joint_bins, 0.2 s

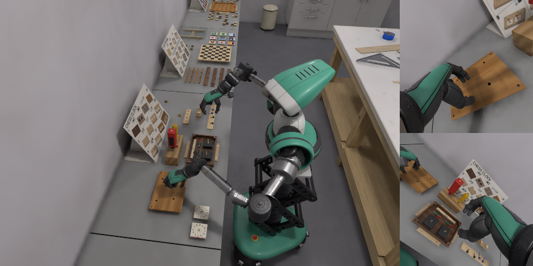R joints 104 41 -67 120 75 -98 65, 433 -67 1169, 0 -1 -100, 99 16 0, 45, tips 15 17 124, 24 77 126, 7 77 125, -10 40 66, -21 39 60. L joints 65 64 -62 107 49 -63 47, 569 280 953, 8 1 -100, -100 -3 -8, 45, tips 15 -17 125, 24 -77 126, 6 -77 125, -10 -40 66, -21 -39 60. Torso joints 268. Base. Camera 333 1166 2155, 9 -73 -68, -99 -13 1

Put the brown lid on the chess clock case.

133 90 109 98 111 129 146 119 128 128 128 128 128 128 128 128 128 128 128 128 128 128 128 135 140 124 104 153 139 103 120 128 128 128 128 128 128 128 128 128 128 128 128 128 128 128 128 128 128 128
